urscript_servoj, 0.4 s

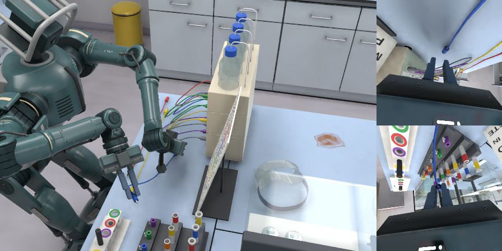R joints 134 53 -127 127 -111 95 -64, 450 -327 176, 47 -53 -70, 76 65 1, 12. L joints 104 -17 -125 63 -82 103 -32, 486 19 51, 16 70 -70, -97 23 0, 19. Torso joints 282. Base. Camera 771 -1043 1048, -18 75 -64, 97 23 0
servoj([2.3436, 0.9292, -2.2170, 2.2133, -1.9362, 1.6545, -1.1182]) # right
rq_move(227) # right
servoj([1.8233, -0.3020, -2.1827, 1.1014, -1.4244, 1.7892, -0.5617]) # left
rq_move(211) # left
set_torso([0.282])
set_base([0.000, 0.000, 0.0000])

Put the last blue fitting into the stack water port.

servoj([2.3452, 0.9289, -2.2161, 2.2128, -1.9341, 1.6556, -1.1196]) # right
rq_move(255) # right
servoj([1.8197, -0.2986, -2.1841, 1.1116, -1.4282, 1.7835, -0.5548]) # left
